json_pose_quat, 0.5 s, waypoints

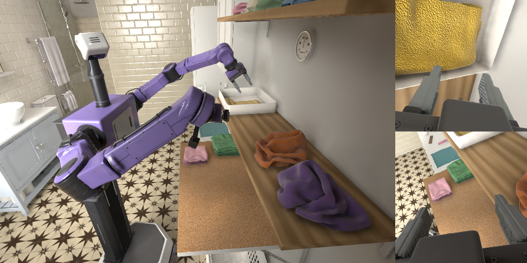R 557 -207 1376, 11 86 -50, 99 -13 0, 94. L 705 270 1339, 54 10 -83, 82 15 55, 56. Base. Camera 598 -816 1647, -12 87 -47, 99 12 -3
{"right": {"position": [0.557, -0.207, 1.376], "rotation": [0.330, -0.649, -0.572, -0.378], "gripper": 0.094}, "left": {"position": [0.705, 0.270, 1.339], "rotation": [0.184, 0.613, 0.735, 0.222], "gripper": 0.056}, "base": [0.000, 0.000, 0.000]}

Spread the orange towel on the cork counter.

{"left": {"position": [0.688, 0.250, 1.379], "rotation": [0.194, 0.608, 0.734, 0.233]}}
